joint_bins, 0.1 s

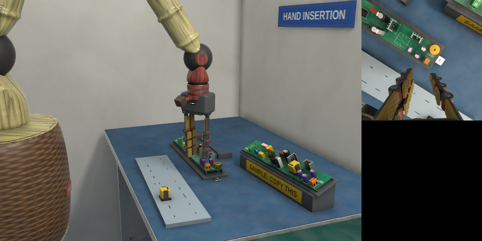R joints -8 21 36 91 0 33 -40, 575 80 89, -1 0 -100, 74 -67 0, 37. Torso joints 266. Base. Camera 450 -993 466, 7 97 -25, 100 -7 -2

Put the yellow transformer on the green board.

132 124 130 133 129 125 162 71 128 128 128 128
